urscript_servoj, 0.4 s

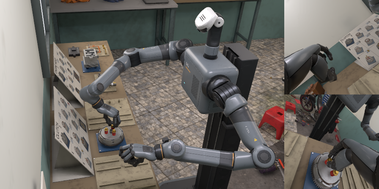R joints 68 37 -66 76 116 -96 -103, 517 -68 95, -5 3 -100, -90 43 6, 11, tips 17 33 123, 25 60 125, 6 61 124, -13 40 66. L joints -24 56 -3 129 -6 -19 57, 529 307 197, 64 -12 -76, -74 14 -66, 13, tips 17 -26 108, 26 -67 110, 6 -44 75, -13 -40 67. Torso joints 710. Base. Camera 731 1221 1154, -23 -80 -55, -97 25 4
servoj([1.1842, 0.6463, -1.1509, 1.3324, 2.0242, -1.6735, -1.8048]) # right
rq_move(226) # right
set_thumb([0.017, 0.033, 0.123]) # right
set_index([0.025, 0.060, 0.125]) # right
set_middle([0.006, 0.061, 0.124]) # right
set_ring([-0.013, 0.040, 0.066]) # right
servoj([-0.4162, 0.9812, -0.0557, 2.2502, -0.0986, -0.3279, 0.9924]) # left
rq_move(220) # left
set_thumb([0.017, -0.026, 0.108]) # left
set_index([0.026, -0.067, 0.110]) # left
set_middle([0.006, -0.044, 0.075]) # left
set_ring([-0.013, -0.040, 0.067]) # left
set_torso([0.710])
set_base([0.000, 0.000, 0.0000])

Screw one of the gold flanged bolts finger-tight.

servoj([1.2003, 0.6252, -1.1669, 1.3109, 2.0209, -1.7029, -1.8346]) # right
rq_move(255) # right
set_thumb([0.017, 0.038, 0.123]) # right
set_index([0.025, 0.057, 0.124]) # right
set_middle([0.006, 0.058, 0.124]) # right
servoj([-0.4168, 0.9823, -0.0546, 2.2499, -0.0971, -0.3259, 0.9929]) # left
set_index([0.026, -0.067, 0.109]) # left
set_ring([-0.013, -0.040, 0.066]) # left
set_base([0.000, 0.000, -0.0003])
